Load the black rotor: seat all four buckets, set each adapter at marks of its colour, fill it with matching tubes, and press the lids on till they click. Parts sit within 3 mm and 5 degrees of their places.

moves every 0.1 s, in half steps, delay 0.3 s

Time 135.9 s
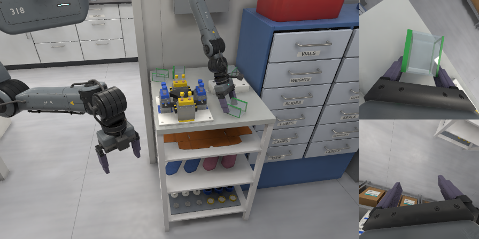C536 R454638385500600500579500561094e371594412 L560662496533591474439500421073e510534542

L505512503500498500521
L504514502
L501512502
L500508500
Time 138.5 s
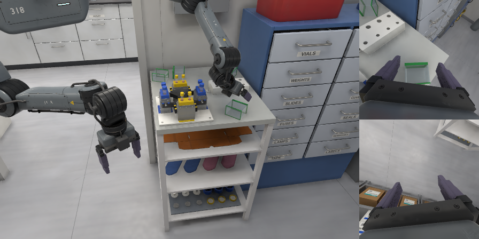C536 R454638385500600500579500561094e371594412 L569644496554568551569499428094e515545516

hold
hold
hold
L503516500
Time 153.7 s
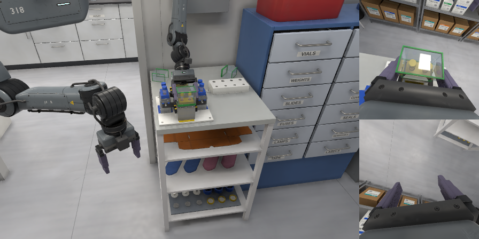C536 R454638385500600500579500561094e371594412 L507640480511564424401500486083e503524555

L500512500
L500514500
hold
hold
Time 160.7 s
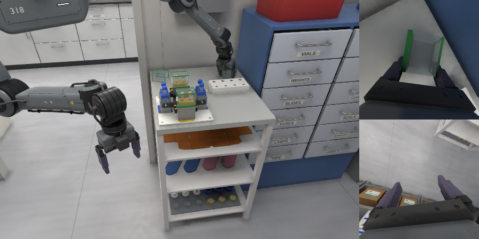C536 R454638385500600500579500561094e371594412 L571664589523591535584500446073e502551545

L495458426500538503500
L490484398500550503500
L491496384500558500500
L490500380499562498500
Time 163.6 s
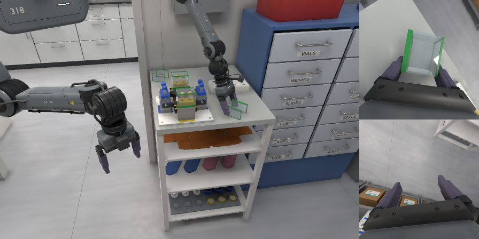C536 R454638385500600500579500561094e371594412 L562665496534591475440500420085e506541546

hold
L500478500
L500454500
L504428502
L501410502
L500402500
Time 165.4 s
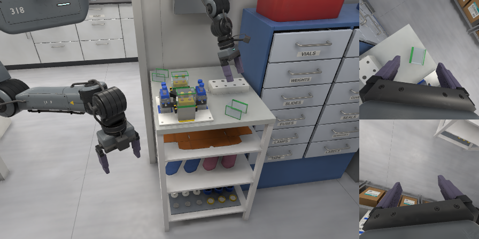C536 R454638385500600500579500561094e371594412 L561621496534591475441500420094e502507556

B520489452
B525487442
B528487437
B529488437
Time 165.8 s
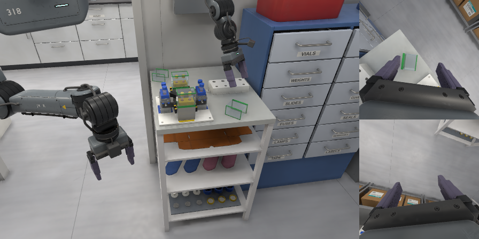C536 R448638376500600500584500555094e368594409 L563621479532591472435500424094e506507547

B526490442
B521492452
B515494466
B508497482
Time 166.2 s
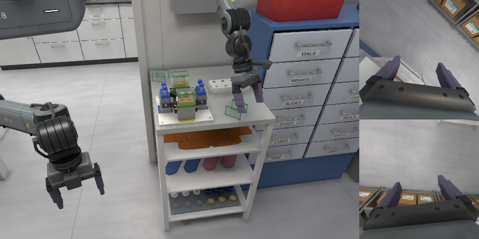C536 R430638351500600500592500538094e358594399 L563621430526591467422500438094e520507509

hold
hold
hold
hold
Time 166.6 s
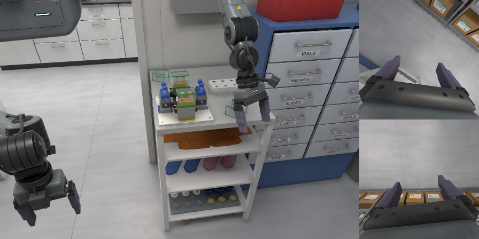C536 R420638341500600500596500530094e352594395 L560621407523591465416500445094e525507485

hold
hold
L500500503500498500500
L503504516497488497500
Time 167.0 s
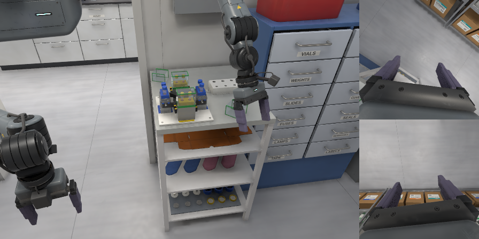C536 R421638341500600500595500530094e352594395 L560621409523591465417500445094e525507486

L507508536493476495500
L512516563489458491500
L514522588488442486500
L516524599489436483500
L516522602489434481500
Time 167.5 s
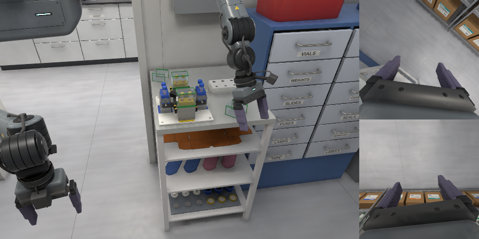C536 R421638341500600500595500530094e352594395 L561622413528589465422500437094e524505487

L516522605490434479500
L514524606495434478500
L513524607497432479500
L513524607500432479500
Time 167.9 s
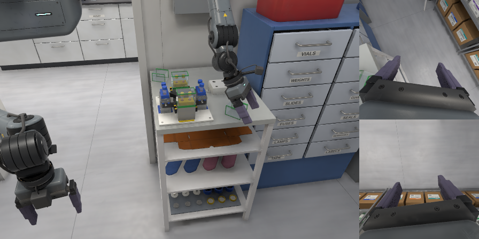C536 R421638341500600500595500530094e352594395 L564627434553582477460500408094e523503488

L511524609506434479500
L508524608509434479500
L507522610509434479500
L505524608512432480500
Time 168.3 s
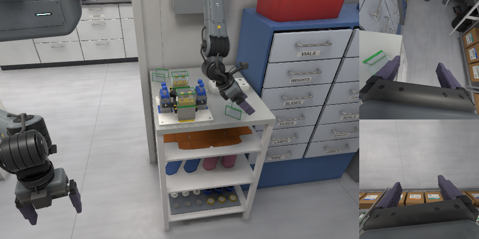C536 R421638341500600500595500530094e352594395 L567632458570571507511499401094e525510487

L503534602514436483500
L499546588514444488500
L497552561510460494500
L496546529507480496500
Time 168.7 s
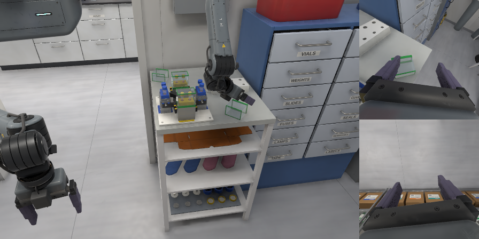C536 R421638342500600500595500530094e352594395 L569638482567559546558499418094e526526481

L496528511504492499500
L497510503
hold
hold
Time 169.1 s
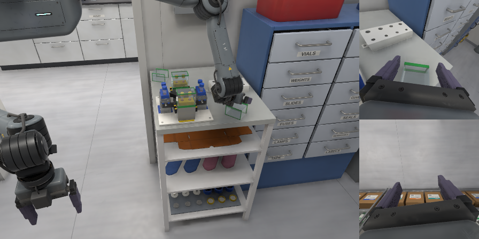C536 R421638341500600500595500530094e352594395 L569648496553550568579499438094e525543473

L502514499
L503530500
L501548502
L500558500e484548472
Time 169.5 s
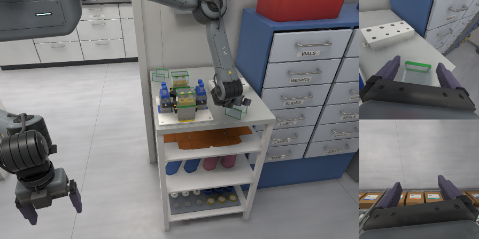C536 R421638341500600500595500530094e352594395 L568649496553550569579500439094e524545473

L499550498
L500534497498500501460
L501518502500498500460
L501506502500500500460
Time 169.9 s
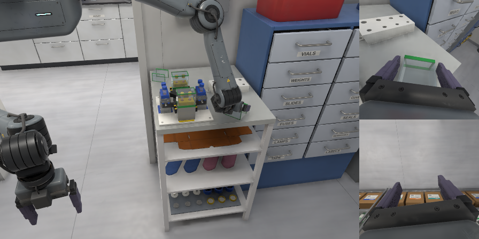C536 R421638342500600500595500530094e352594395 L569659497552549569580500440094e521553469

hold
L500498500500500500460
L500500500500500500490
L500496500500500500490
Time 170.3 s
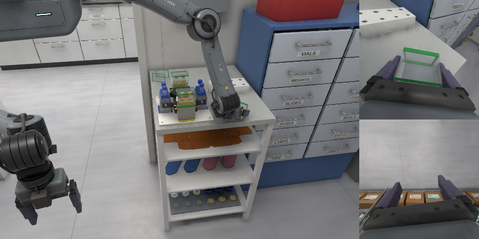C536 R421638341500600500595500530094e352594395 L569664496552550569580500440086e519558466

L497478500500500500490
L496456498498500501500
L481438493491506508500
L463426487483510514500
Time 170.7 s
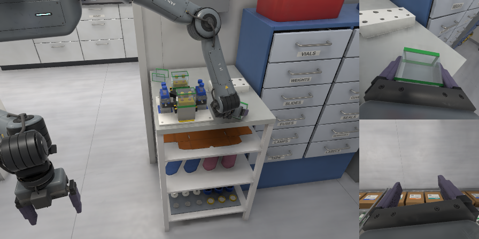C536 R421638341500600500595500530094e352594395 L569663496552550569580500440083e520557467

L449422486479512518500
L433422483475516524500
L421420481469520529500
L411422481467522536500
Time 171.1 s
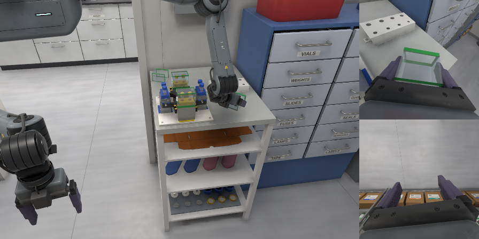C536 R421638341500600500595500530094e352594395 L563649494552560561576500435083e525540475

L392426484464526544500
L373434487462530551500e432338550
L367450492461532556500e430372541
L368466499463534558500e441410526
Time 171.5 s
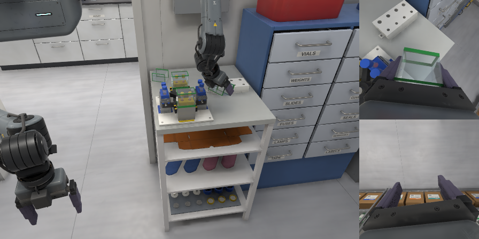C536 R421638341500600500595500530094e352594395 L544631490543582537565501424083e524506489

L369468509467534560500e454436513
L369472519471532562500
L370482532475532563500
L378498541481532561500
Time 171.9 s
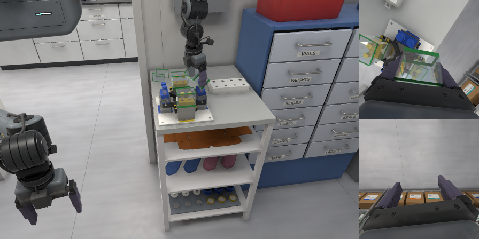C536 R421638341500600500595500530094e352594395 L515621490509599506543501410083e510478497

L396522541487526553500
L420544536492520541500
L457560521495512522500
L485564507
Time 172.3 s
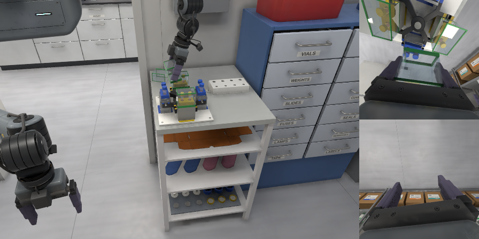C536 R421638341500600500595500530094e352594395 L488619497464593493521500402083e509476496

L498558501
L501542502
L503522500
hold
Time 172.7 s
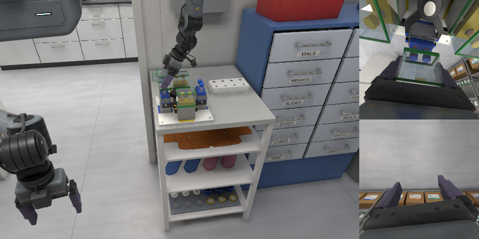C536 R421638341500600500595500530094e352594395 L479632501450586493513499401083e518493494

hold
hold
L497506500
L497514500
L497520500
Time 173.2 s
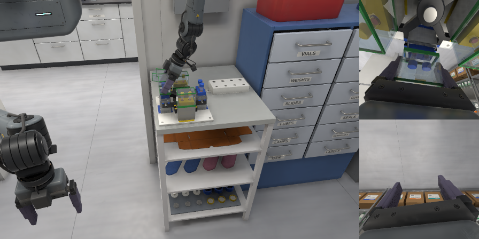C536 R421638341500600500595500530094e352594395 L480636501451587493513500401083e520500494

L500522500
L501520502
L500516500
L500514500
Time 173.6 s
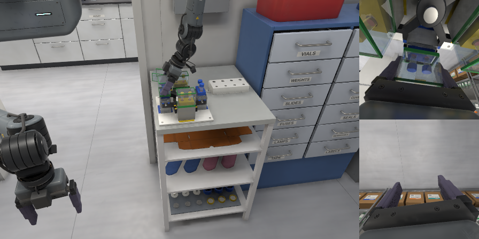C536 R421638341500600500595500530094e352594395 L479639501451587493513500401083e521503493

L500512500
L500510500
L500512500
L500514500
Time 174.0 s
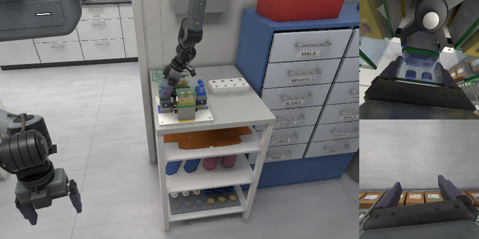C536 R421638341500600500595500530094e352594395 L479643501451587493513500401083e522507492

L500516500
hold
hold
L500508500
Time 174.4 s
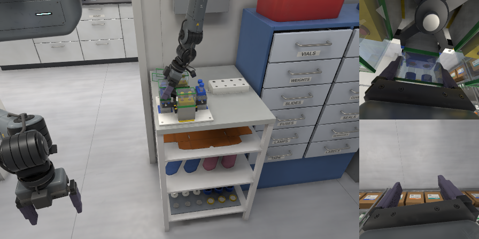C536 R421638341500600500595500530094e352594395 L479644501451587493514500401083e523508492

L500504500
L500502500
hold
hold
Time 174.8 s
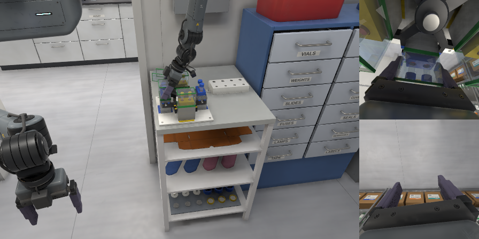C536 R421638341500600500595500530094e352594395 L479644501451587493514500401083e523508492

L500500500
hold
hold
hold
L500500500500500500511
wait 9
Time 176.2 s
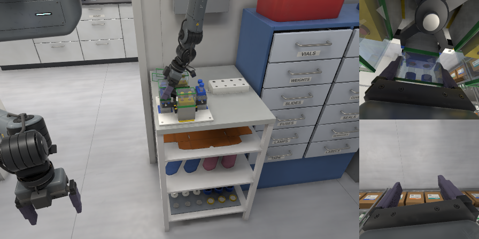C536 R421638341500600500595500530094e352594395 L479644501451587493514500401083e523508492

L500498500
L500484500
L500464500
L501438502
L501416502
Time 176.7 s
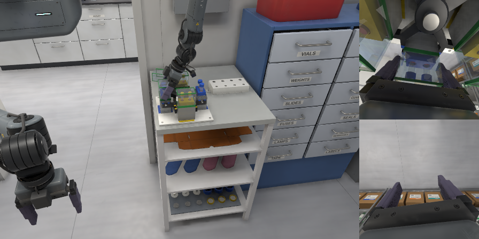C536 R421638341500600500595500530094e352594395 L479643501451587493514500401094e523507492

L499416511500494497500
L498430528501488492500
L494462561504476480500e467456523
L494498589508464469500e475494542
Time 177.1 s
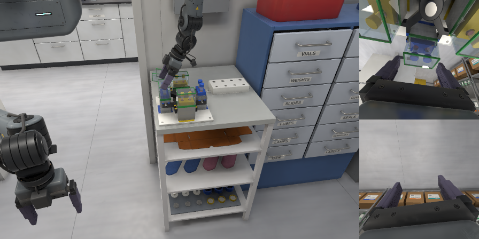C536 R421638341500600500595500530094e352594395 L479628501452587493514500401094e519493494

L493512582508468472500
L496508551506480482500
L500506534505486488500e502516509
L503506531507488489500e534540471
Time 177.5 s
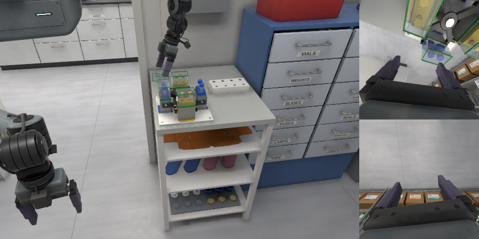C536 R421638342500600500595500530094e352594395 L478622516469594489534500406094e512484499

L500506531505488490500e560578444
L496506529505488490500e554592449
L495506531505488490500e535586467
L496506532505488490500e521578482
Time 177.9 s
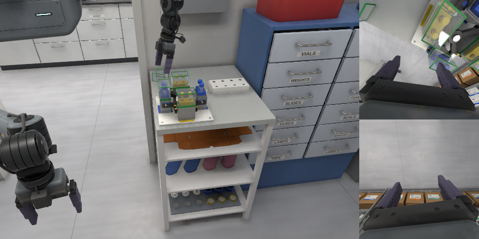C536 R421638342500600500595500530094e352594395 L479623524479597490544500410094e514489499

L497508555510480484500e512606495
L495514583516468476500e496642514
L490518606524460472500e476640531
L486518625529454470500e461608549
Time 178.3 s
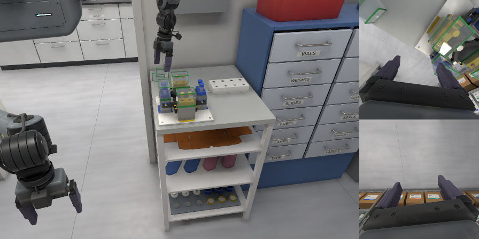C536 R421638341500600500595500530094e352594395 L478625532488599493553500415094e523508491

L488522631532452470500e457566555
L486534635538450473500e461538549
L484552629539452478500e468538533
L485576612535460483500
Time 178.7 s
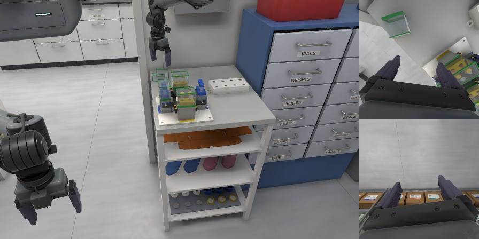C536 R421638341500600500595500530094e352594395 L475628556508599511577501437094e519535497

L489586586528470489500
L498572547518482493500
L501548517
L503524503
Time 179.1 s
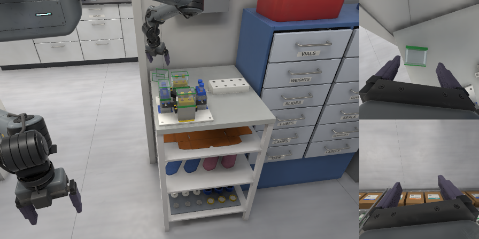C536 R421638342500600500595500530094e352594395 L472642583514591539594500466094e511545505

L503506500503500500500
hold
hold
L500516500
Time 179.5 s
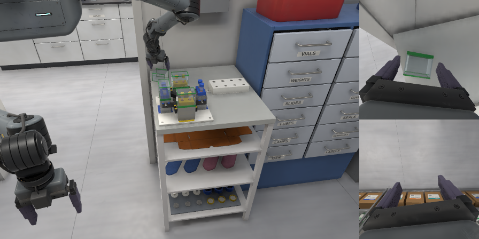C536 R421638341500600500595500530094e352594395 L471651587514589544596500471094e507551506

L501532502
L501548502
L503556500
L500550500
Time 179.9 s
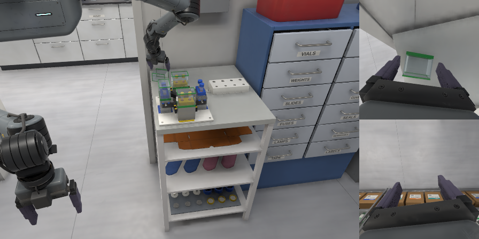C536 R421638341500600500595500530094e352594395 L472653587514588545596500471094e507552506

L500536500500500500460
L500518500500500500460
L500506500500500500460
hold
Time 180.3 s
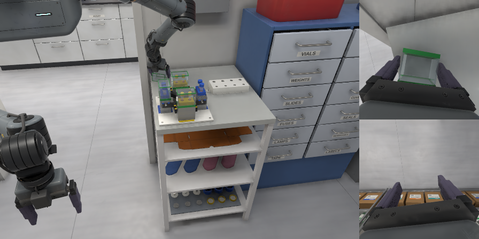C536 R421638341500600500595500530094e352594395 L472664587514588545596500471094e503557507

L500500500500500500460
L500498500500500500490
L500496500500500500490
L500478500500500500490
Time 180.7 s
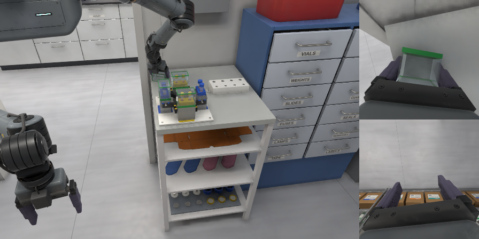C536 R421638341500600500595500530094e352594395 L472665587514588545596500471083e502558508

L500454497
L507428484494504502500
L513410463484512506500
L524404427469524513500
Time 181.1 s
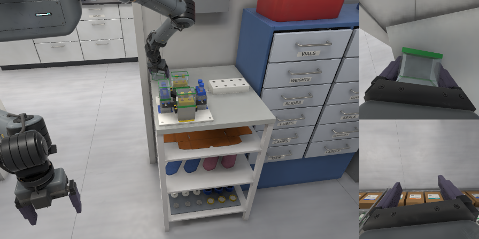C536 R421638341500600500595500530094e352594395 L472662587514588545596500471083e503557507

L534404392454534520500
L544404373448540526500
L550404371447542530500
L554402375449542536500
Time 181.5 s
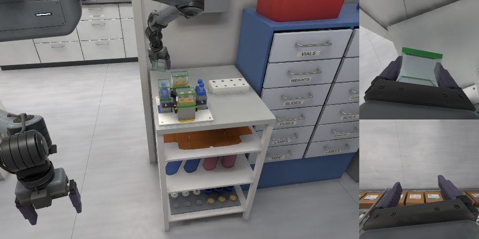C536 R421638342500600500595500530094e352594395 L475642575511595528591502459083e511545505

L555404380451544541500
L557426385454544545500
L560450394459542548500
L563472402465542551500
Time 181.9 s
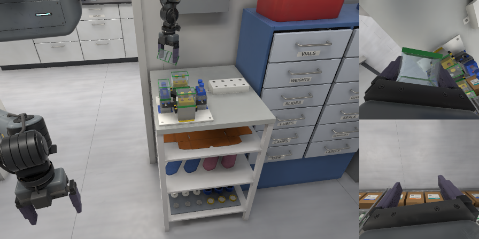C536 R421638342500600500595500530094e352594395 L487621547490599491573501432083e521526495

L571486408470544554500
L574500421476542552500
L574512432482536547500
L555516451489526536500
